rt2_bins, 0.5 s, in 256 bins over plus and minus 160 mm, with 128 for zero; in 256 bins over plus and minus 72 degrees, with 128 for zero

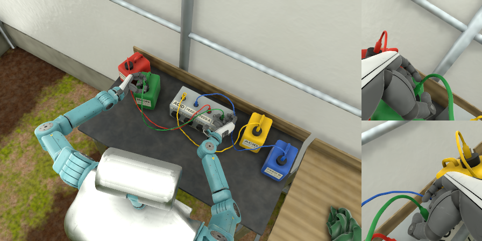R 645 -28 959, 78 54 -31, 57 -82 0, 15, tips 17 26 108, 17 69 108, 7 44 70. L 584 345 997, 56 -77 -31, -81 -59 0, 14, tips 17 -26 107, 17 -68 108, 6 -43 74. Base. Camera -94 -188 2305, 40 21 -89, 50 -86 3

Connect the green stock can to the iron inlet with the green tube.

0 122 124 130 128 128 128 214 129 130 126 129 126 128 128 128 131 125 132 129 128 128 128 216 128 128 128 128 128 128 128 128 128 128 128 128
